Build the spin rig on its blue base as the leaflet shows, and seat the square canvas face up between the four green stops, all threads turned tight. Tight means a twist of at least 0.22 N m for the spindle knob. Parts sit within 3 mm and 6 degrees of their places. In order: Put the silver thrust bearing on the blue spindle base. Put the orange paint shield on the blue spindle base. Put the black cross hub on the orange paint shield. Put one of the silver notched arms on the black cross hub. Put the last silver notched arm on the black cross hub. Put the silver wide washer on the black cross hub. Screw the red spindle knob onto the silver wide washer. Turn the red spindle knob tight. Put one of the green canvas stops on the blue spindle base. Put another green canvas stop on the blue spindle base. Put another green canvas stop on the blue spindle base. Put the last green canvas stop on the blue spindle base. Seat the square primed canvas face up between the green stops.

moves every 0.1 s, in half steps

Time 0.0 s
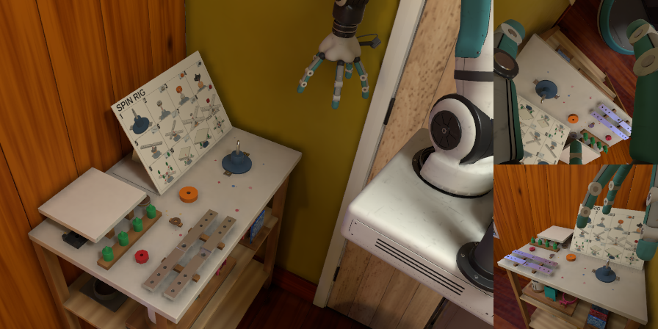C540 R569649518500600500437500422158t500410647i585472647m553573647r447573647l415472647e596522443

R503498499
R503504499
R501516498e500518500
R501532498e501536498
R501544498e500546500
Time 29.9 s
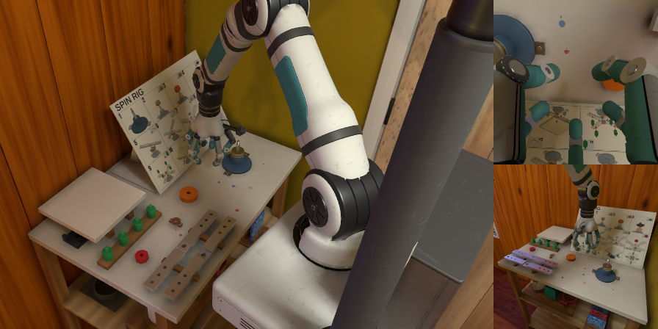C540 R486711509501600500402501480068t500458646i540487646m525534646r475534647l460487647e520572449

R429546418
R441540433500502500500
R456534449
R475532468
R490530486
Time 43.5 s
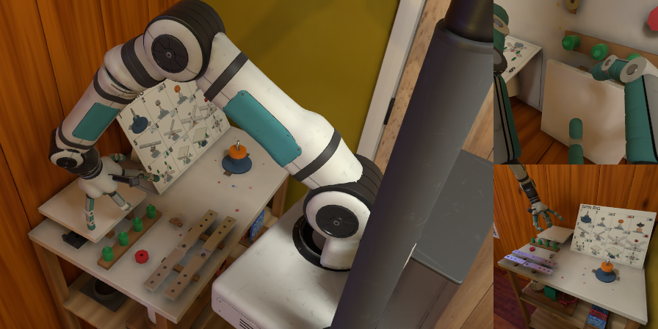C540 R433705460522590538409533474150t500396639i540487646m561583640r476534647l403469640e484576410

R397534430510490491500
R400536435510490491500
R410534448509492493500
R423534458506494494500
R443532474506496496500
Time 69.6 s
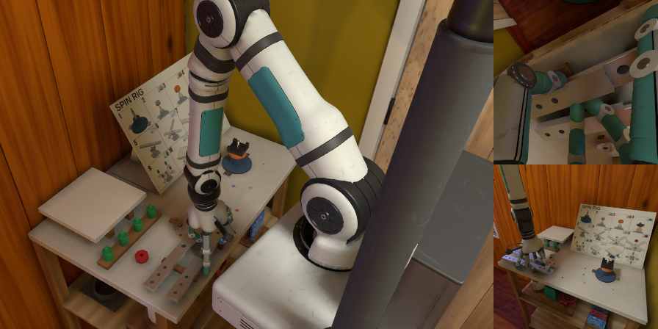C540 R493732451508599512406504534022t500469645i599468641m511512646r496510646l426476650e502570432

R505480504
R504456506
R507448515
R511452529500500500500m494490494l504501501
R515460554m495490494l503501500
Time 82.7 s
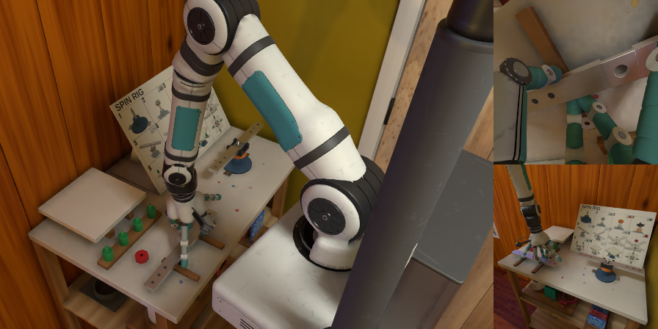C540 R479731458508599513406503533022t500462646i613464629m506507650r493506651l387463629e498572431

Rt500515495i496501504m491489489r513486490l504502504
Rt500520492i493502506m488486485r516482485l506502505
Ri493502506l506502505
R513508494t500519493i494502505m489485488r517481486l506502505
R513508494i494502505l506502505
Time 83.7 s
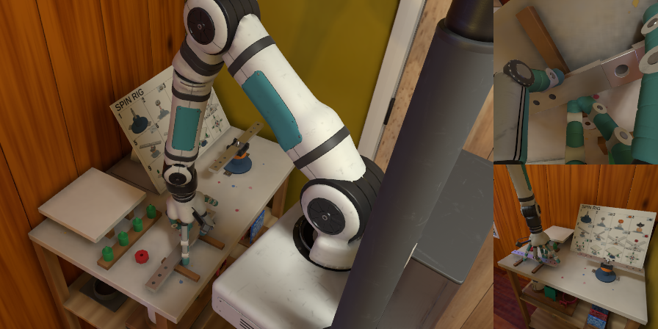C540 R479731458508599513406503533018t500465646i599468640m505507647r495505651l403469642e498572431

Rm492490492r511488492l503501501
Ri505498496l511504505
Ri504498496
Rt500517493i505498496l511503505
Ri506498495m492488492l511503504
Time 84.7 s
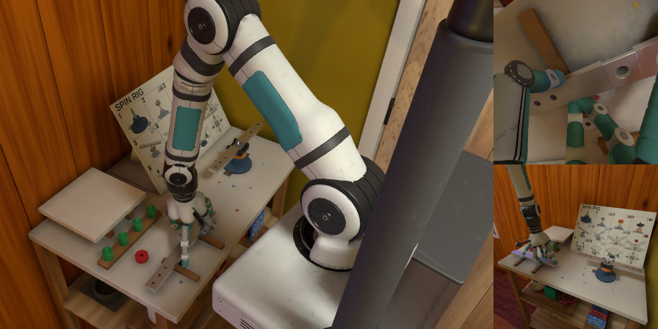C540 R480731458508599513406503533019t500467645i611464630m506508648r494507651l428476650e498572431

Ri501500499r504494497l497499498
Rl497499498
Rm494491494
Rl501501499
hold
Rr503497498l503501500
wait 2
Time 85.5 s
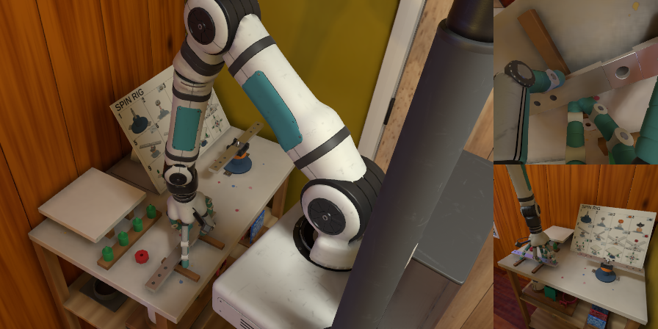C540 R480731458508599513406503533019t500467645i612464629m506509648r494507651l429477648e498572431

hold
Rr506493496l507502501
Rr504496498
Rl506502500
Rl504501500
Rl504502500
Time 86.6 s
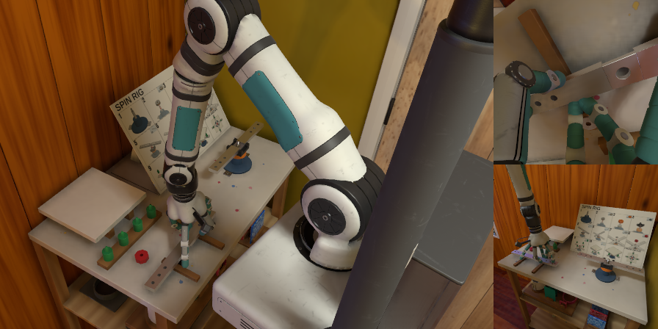C540 R480731458508599513406503533020t500469645i612464629m505510648r493509652l437480648e498572431

R508462501498502499500
R511446512497508501500
R520446522497516501500r504496497
R527454539497526501500r504500499
R531462551497532503500
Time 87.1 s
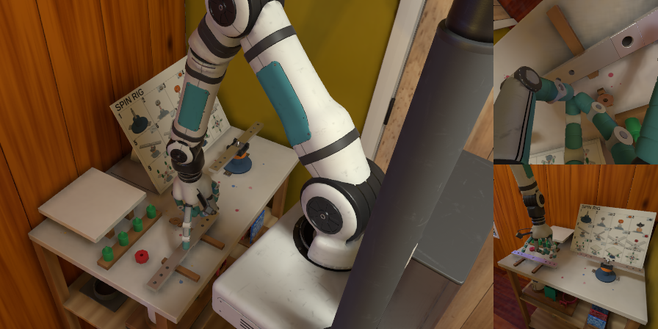C540 R484719464509599510411503546005t500483639i612464629m505503645r493504650l439481649e506563429

R523478538499522502500
R510492514500508500500r504499499
R503500499
hold
R502498501t500482508m501505501r500506502l489496499
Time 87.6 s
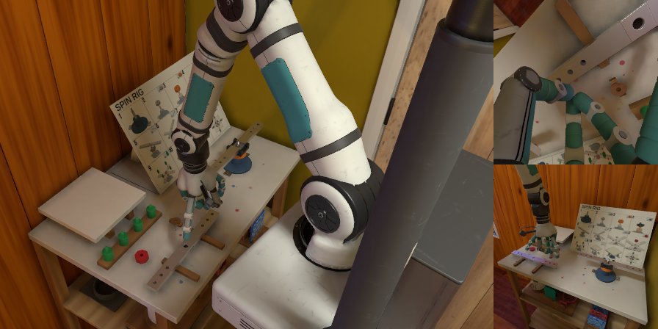C540 R486717467509599509415503552005t500482639i612464629m504502645r493505651l439481649e510562431

hold
Rt500483506m501505501r499505502l489496498
Rt500489501m502505500r498504501l489496497
Rm502504500r497504501l489496497
Rm503504500l489496497
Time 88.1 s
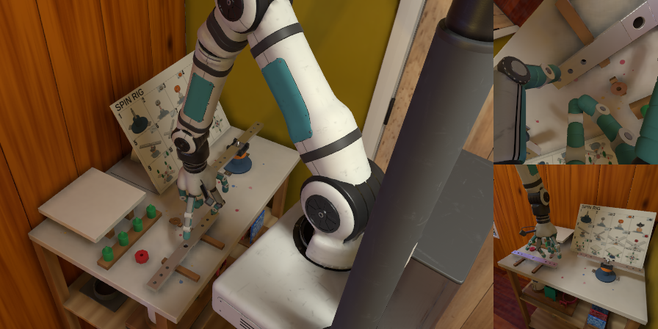C540 R486717467509599509415503552027t500459646i612464629m507509645r492510652l421474646e510562431

Rt500499500m503504500l489497496
Rm503504501r497504502l489497496
Rm504505501l489497495
Rm503505501l489496495
Rr497504501l490496494
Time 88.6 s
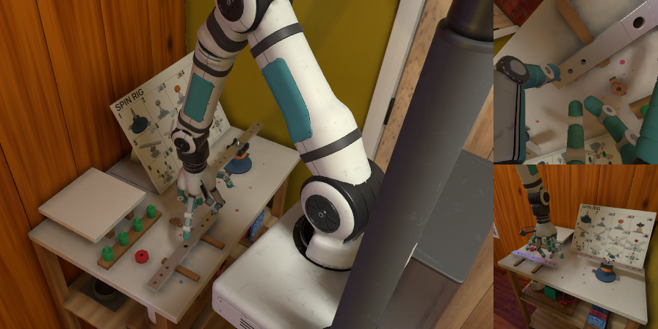C540 R486717467509599509415503552035t500459646i612464629m511515646r490514654l405469639e510562431

Rr497504501l491497495
Rr497504501l493498496
R498502493500496500500r496505501l494498497
R490510473500484500500r496505501l495498497
R484518456501474498500r496505500l495498497
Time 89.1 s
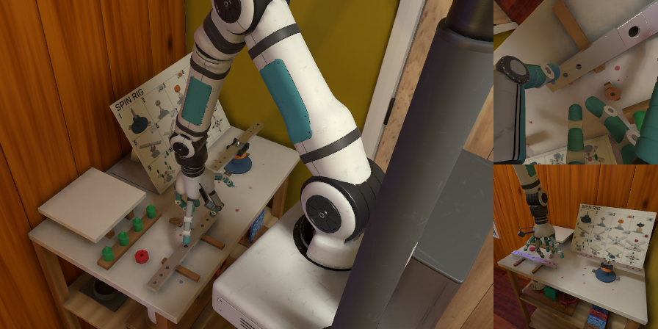C540 R484719464509599510411503545042t500459646i612464629m512516646r485520655l395466633e509563430

R482518454501472498500r497505500l495499497
R485514463503476499500r497505500l496499497
R495508479r499503499l496499497
R501502492500496500500r500500499
Rr502498498
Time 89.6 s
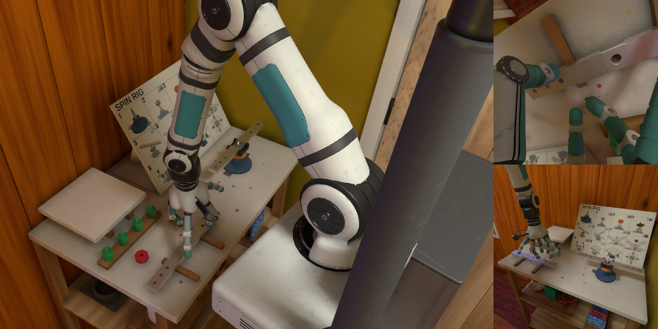C540 R481721457508599512405504532044t500459646i612464629m512516646r483523654l391464631e504564427

Rr503496498
Rr501499498
Rr503496497
Rr503496497
Rr504495497
Rr503495496
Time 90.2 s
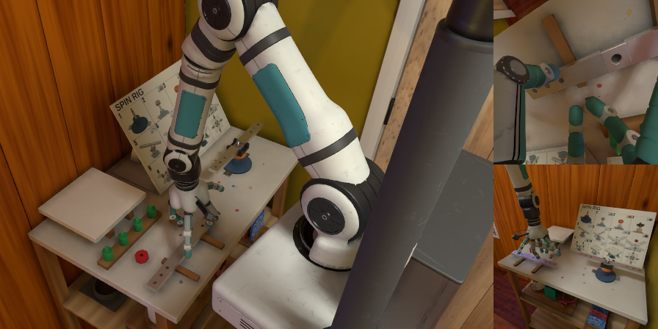C540 R482721457508599512406504533039t500459646i612464629m512516646r488517650l390464631e504564427

Rr503496497
hold
hold
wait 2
R502514501
R502532501
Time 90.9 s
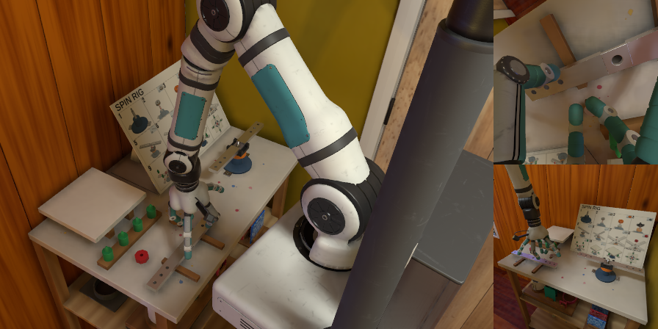C540 R482722457508599512406504533036t500459646i612464629m512516646r491513647l390464631e503565427

R502540501
R502536501
R502530501
R503524499
R503514499
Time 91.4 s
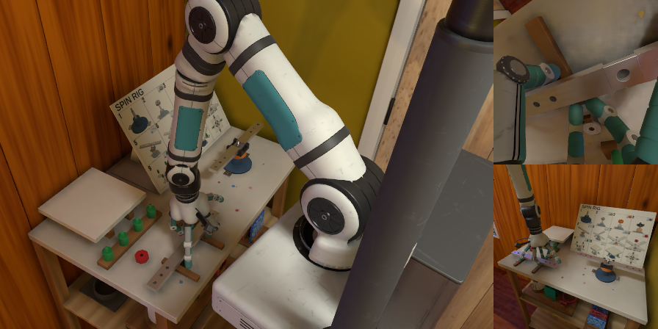C540 R481732457508599512406504533036t500459646i612464629m512516646r491513646l390464631e498572431

R500504500
Rr500501501
hold
Rt500501500i501500500m500499500r501500500l497499498
Rt500504500m498496500r503497500
Rt500504500l498499499
Rt500504500m497496500
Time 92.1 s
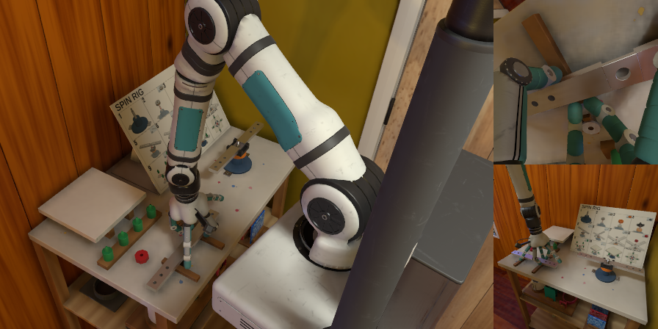C540 R481732458508599513406504533029t500463646i613464629m510513646r492510646l387463628e498572432

Rt500504500m497496500r503497500
Rt500504500m497496500
Rt500499500m497496500r503497500
R505502498498500499500m498498500r500501500
Rt500508497i498500502m496495496r504496496l502501502
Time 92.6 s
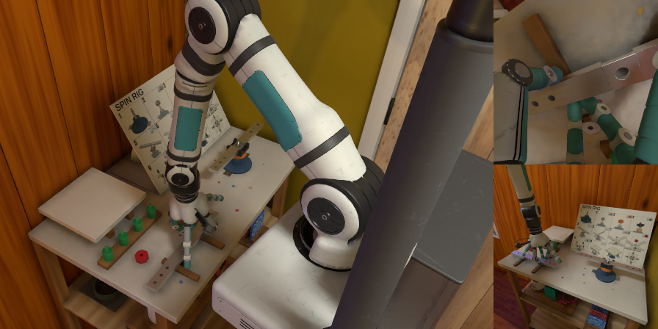C540 R481732457508599512406504533024t500463646i613464629m508510647r493508646l387463629e498572432

Rt500516494i495501504m492490492r508491492l504502504
Rt500521492i494502505m489486489r511487490l506502505
Ri494502505m489486489l506502505
Rt500518493i494502505l506502505
Ri494502505l506502505
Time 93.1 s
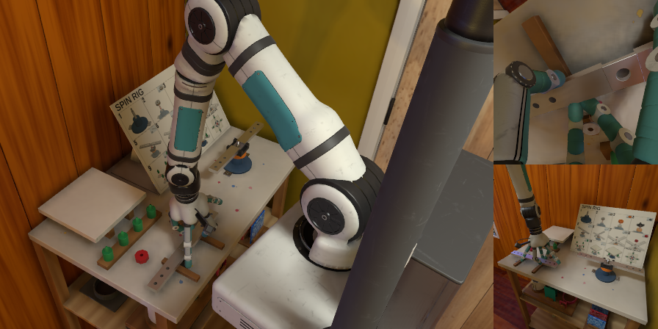C540 R481732457508599512406504533020t500467646i605466636m508510646r495507645l395466636e498572432

Ri494502504l506502504
Rt500517492i504499497l502501501
Ri504499497m490488490r506492494l510503506
Ri504499496l511503506
Ri503499497l511503506
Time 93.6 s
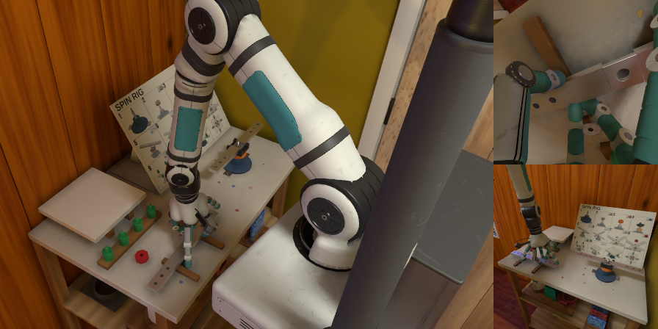C540 R481732457508599512406504533020t500468646i605466635m507510646r494508645l407470643e498572432

Ri504499496l511503505
Ri506498494l511504505
Rr504494497l511504504
Rl511504504
Rl511504503
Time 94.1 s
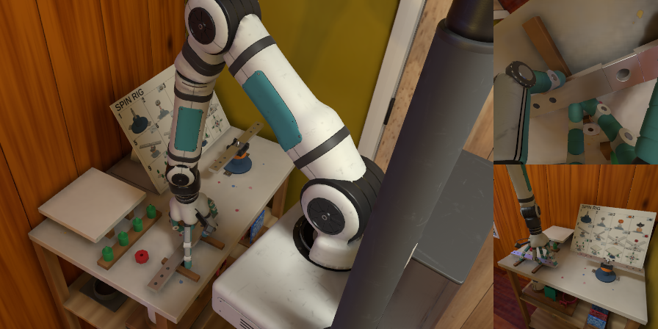C540 R481732457508599512406504533020t500468646i609465631m507510646r494508646l420474649e498572432

hold
hold
R503476503r502496498l512503503
R505454504
R508442513499508502500m491487490r503494497l508501502
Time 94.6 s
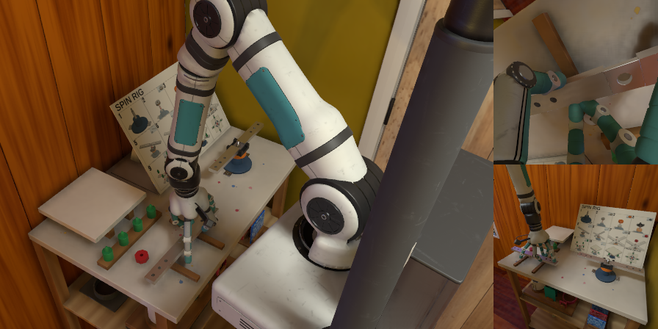C540 R482726458508599512406504533021t500469645i609465631m506511646r493510647l429477651e501569430

R517444523499516502500t500515493m495489493r504493496l501500500
R524450540499524504500r505493495l499500500
R533460552497532503500
R537468564497540503500
R541472570497544503500
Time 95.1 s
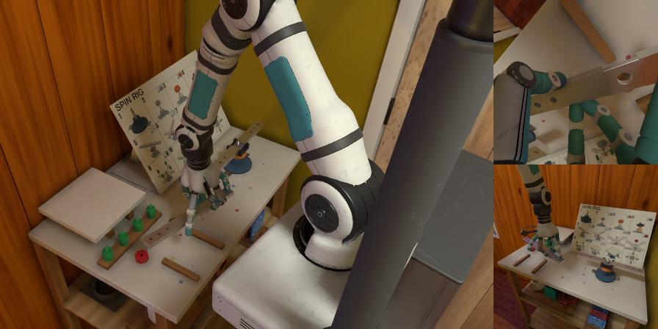C540 R489716471509599508419502558021t500469645i609465631m506512647r494510647l428477651e512562432

R543476570497544503500
R543478572499544502500
R543480572499546502500
R541482571497546501500
R541484570498544499500
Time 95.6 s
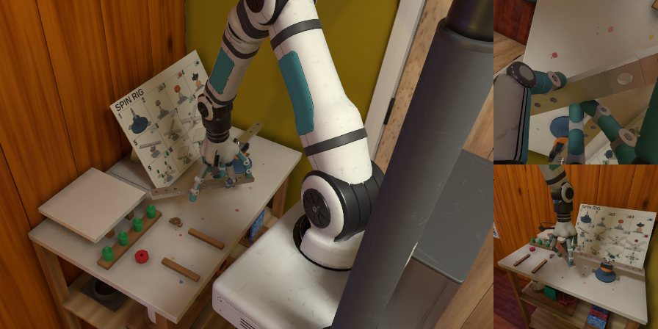C540 R500711490510600502450503586021t500469645i609465631m506512647r494510647l428477651e521562440

R541486570500544500500
R541486571500544500500
R543488572500546500500
R543488572498544499500
R541488570498544499500
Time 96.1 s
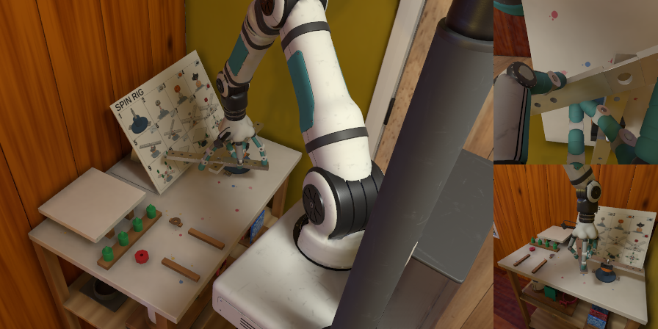C540 R510708509511599497489504599021t500469645i609465631m506512647r494510647l427477651e527568448

R541486570501544498500
R541486570501544496500
R540488567501544498500
R537488564501542498500
R530492553501534498500
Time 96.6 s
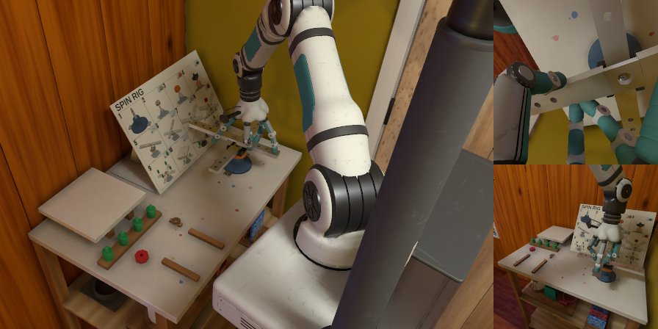C540 R521706527511599492528504596021t500469645i609465631m506512647r494510647l427477651e533576457

R524498540501526498500
R516510522501516498500
R507518511
R502514501
hold
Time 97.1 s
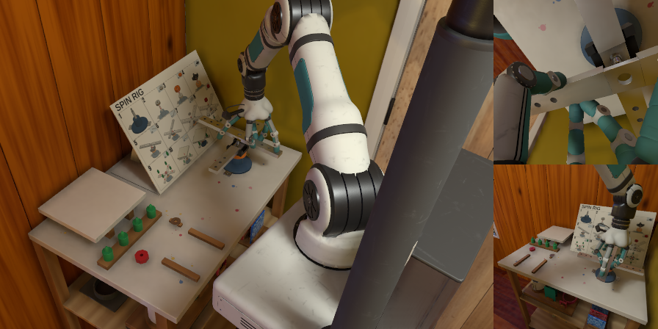C540 R523709532512599491538504593021t500470645i609465631m506512647r494510647l427477651e534582461

hold
R499496497
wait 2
R499496496
R498496495
hold
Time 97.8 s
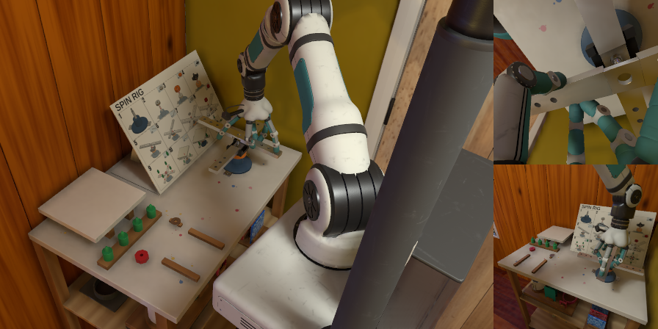C540 R523709532512599491537504593021t500470645i609465631m506512647r494510647l427477651e534581461

hold
hold
R501496496500500500500
R499496496499496496500
R499500496498494493500
R499504496
